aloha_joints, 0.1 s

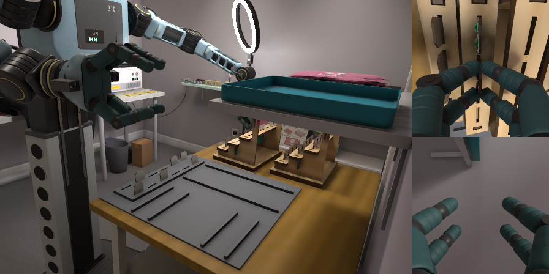R joints 53 96 -80 119 -64 -30 148, 552 -389 403, 99 14 -1, 1 0 100, 48, tips 18 -32 131, 19 32 131, -19 32 131, -19 -32 131. L joints 54 70 -76 80 -98 55 -4, 501 452 134, 21 -4 -98, 95 -23 22, 0, tips 19 7 130, 19 -7 130, -19 -8 130, -19 7 130. Torso joints 807. Base. Camera 785 -735 470, -36 88 -31, 92 40 5
[0.939, 1.217, -1.330, 1.390, -1.714, 0.962, -0.065, 0.00, 0.019, 0.007, 0.130, 0.019, -0.007, 0.130, -0.019, -0.008, 0.130, -0.019, 0.007, 0.130, 0.933, 1.673, -1.404, 2.069, -1.114, -0.523, 2.576, 0.43, 0.018, -0.032, 0.131, 0.019, 0.032, 0.131, -0.019, 0.032, 0.131, -0.019, -0.032, 0.131, 0.807, 0.000, 0.000, 0.000]

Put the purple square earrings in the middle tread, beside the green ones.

[0.937, 1.212, -1.331, 1.385, -1.716, 0.959, -0.065, 0.00, 0.019, -0.003, 0.125, 0.018, 0.008, 0.123, -0.020, 0.006, 0.124, -0.020, -0.005, 0.125, 0.933, 1.673, -1.404, 2.069, -1.114, -0.523, 2.576, 0.43, 0.018, -0.032, 0.131, 0.019, 0.032, 0.131, -0.019, 0.033, 0.131, -0.019, -0.032, 0.131, 0.807, 0.000, 0.000, 0.000]
